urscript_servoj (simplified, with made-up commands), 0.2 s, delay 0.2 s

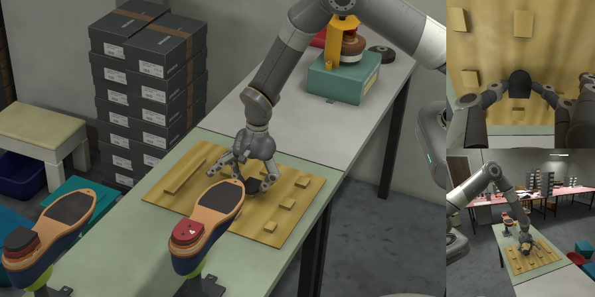R joints 6 51 -12 107 19 26 -17, 559 -150 40, 3 -1 -100, 89 -46 4, 45, tips 0 -36 176, 30 116 164, 0 32 178, -30 116 164. Torso joints 856. Base. Camera 652 1450 1273, -1 -82 -57, -100 0 2
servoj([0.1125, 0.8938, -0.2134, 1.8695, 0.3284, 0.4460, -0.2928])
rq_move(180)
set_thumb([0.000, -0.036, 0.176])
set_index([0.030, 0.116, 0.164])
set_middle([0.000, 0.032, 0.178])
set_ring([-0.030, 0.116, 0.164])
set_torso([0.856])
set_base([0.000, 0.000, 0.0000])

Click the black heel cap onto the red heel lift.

servoj([0.0329, 0.7350, -0.2889, 1.9131, 0.2404, 0.5905, -0.2657])
rq_move(205)
set_thumb([0.000, -0.026, 0.174])
set_index([0.030, 0.103, 0.173])
set_middle([0.000, 0.016, 0.174])
set_ring([-0.030, 0.103, 0.173])
set_base([0.000, 0.000, 0.0003])
